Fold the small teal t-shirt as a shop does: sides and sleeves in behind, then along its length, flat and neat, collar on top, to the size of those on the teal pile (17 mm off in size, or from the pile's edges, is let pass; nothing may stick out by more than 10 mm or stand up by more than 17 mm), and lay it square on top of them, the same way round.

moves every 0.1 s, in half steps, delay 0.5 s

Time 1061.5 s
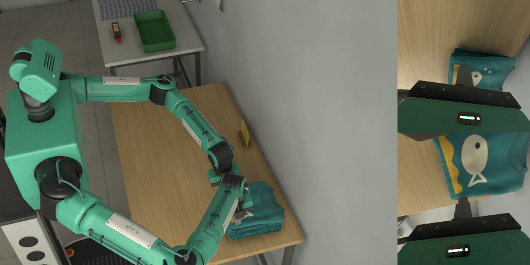C543 R528830482510599503596489526000e482757398 L519829515510599503596490526000e459762589

R498510502 L498512502
R498512502 L498512502
R498512502 L498510502
R498510502 L498510502
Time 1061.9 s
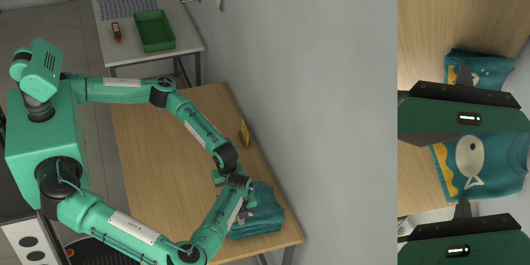C543 R530833483508600502596492526000e483757401 L521832515508600503596492525000e459763587

R498506502 L496508502
R498506502 L496508502
hold
hold
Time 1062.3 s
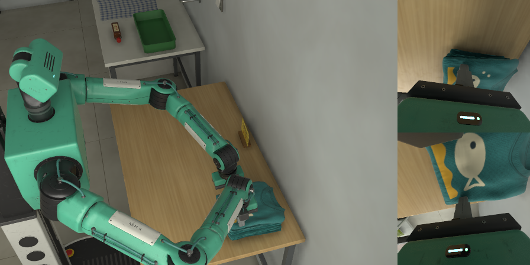C543 R530835483508600502596492526000e483759401 L521834515508600503596491526000e458765586

hold
hold
hold
R498498500
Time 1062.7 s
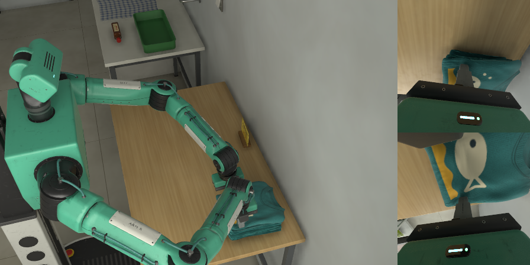C543 R530837483508600502596492526000e483760402 L521836515508600503596491526000e458766586

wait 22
R496500500 L496498500
R494500499
R492498499 L494500499
R492498501 L492500499
R492498501 L490498499
R492498499 L490498499
R492498499
